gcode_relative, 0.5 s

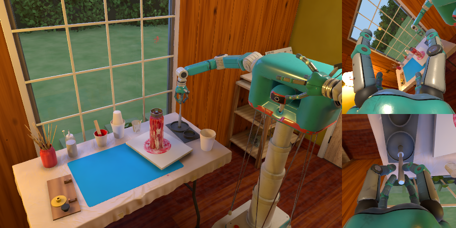R 217 -680 223, -1 1 -100, 62 -78 -2, 22, tips 0 -18 123, 18 0 123, 0 17 123, -17 0 123. L 430 201 756, -13 -99 -11, -98 14 -14, 126, tips 0 73 123, 73 0 123, 0 -73 123, -73 0 123. Base. Camera 1298 661 1101, -52 -70 -50, -81 58 3

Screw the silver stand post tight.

T1 G91 G1 X0.0 Y0.0 Z0.0 A0.0 B0.0 C0.0 S6.9
T1 M100 (thumb) 0.0 8.1 0.1
T1 M100 (index) -0.7 0.0 0.3
T1 M100 (middle) 0.0 -8.9 0.1
T1 M100 (ring) 8.5 0.0 0.2
